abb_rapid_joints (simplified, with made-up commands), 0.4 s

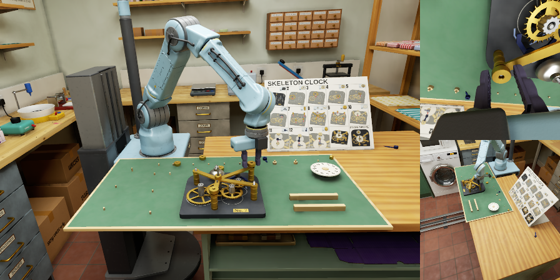R joints 48 35 9 97 -22 57 20, 458 -349 89, 0 0 -100, -94 -33 0, 32. Torso joints 523. Base. Camera 364 -1122 482, -6 92 -38, 100 4 -5
MoveAbsJ [47.6,34.8,9.2,97.0,-22.0,57.2,19.7], v10, fine, tool0;
g_MoveTo 32.5;
Set_torso [522.8];
Set_base [0.0,0.0,0.0];

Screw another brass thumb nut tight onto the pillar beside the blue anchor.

MoveAbsJ [57.4,34.6,23.3,100.4,-32.6,56.9,-24.5], v150, fine, tool0;
Set_base [0.0,0.1,0.0];
